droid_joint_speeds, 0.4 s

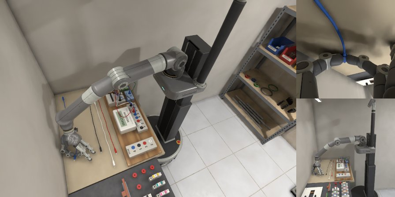R joints -9 86 -13 46 -109 -63 17, 788 177 871, 6 48 -87, -90 40 16, 5, tips 0 -17 158, 30 107 171, 0 11 160, -30 103 173. Torso joints 962. Base. Camera 631 671 1952, -34 -55 -76, -90 41 11

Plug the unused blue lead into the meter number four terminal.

[-0.01, -0.11, -0.01, 0.11, 0.01, -0.01, -0.01, 1.00, 0.000, 0.000, 0.000, 0.000, -0.010, 0.004, 0.000, 0.002, 0.001, 0.000, 0.000, 0.000, 0.000, 0.000, 0.000, 0.000]
